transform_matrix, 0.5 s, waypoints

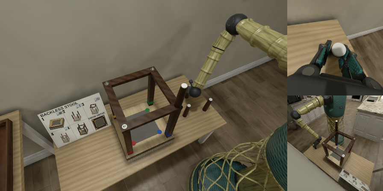R 351 -698 114, -5 -70 -71, -100 8 -1, 32. Base. Camera 688 198 1181, 4 -59 -80, -100 -8 1
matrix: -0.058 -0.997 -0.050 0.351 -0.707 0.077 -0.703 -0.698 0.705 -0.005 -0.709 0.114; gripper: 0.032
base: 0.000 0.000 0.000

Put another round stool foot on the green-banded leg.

matrix: -0.057 -0.997 -0.052 0.351 -0.708 0.077 -0.702 -0.698 0.704 -0.004 -0.710 0.131; gripper: 0.000
